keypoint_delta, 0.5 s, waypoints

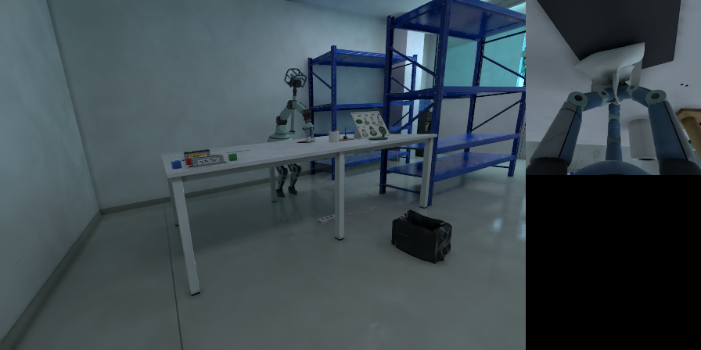R 471 147 2234, 8 97 -25, 100 -9 -3, 4, tips 0 -5 144, 11 7 143, -10 7 144. Base. Camera 947, -2 22 98, 100 7 0

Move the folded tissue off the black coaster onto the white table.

R530527451519484457510482459t500504498i499499499m504496497 B500500500
